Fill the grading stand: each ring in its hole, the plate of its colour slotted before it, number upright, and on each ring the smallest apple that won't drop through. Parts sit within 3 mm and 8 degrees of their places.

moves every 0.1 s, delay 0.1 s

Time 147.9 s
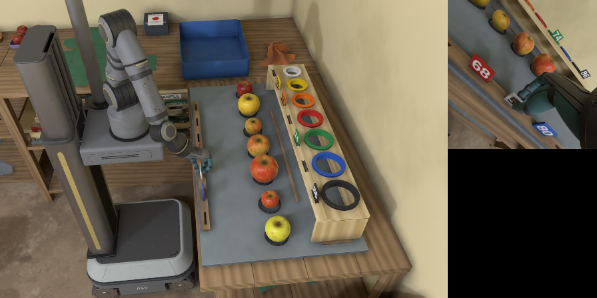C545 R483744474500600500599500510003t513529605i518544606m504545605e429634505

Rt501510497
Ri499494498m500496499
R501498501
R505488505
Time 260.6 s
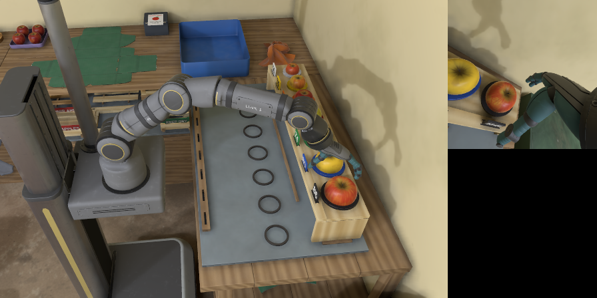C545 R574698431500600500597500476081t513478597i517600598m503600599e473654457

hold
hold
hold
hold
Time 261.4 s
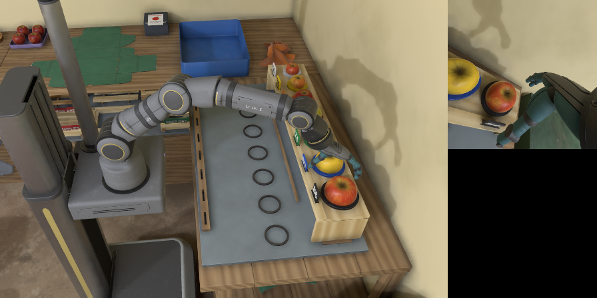C545 R574698431500600500597500476081t513478597i517600598m503600599e473654457

done
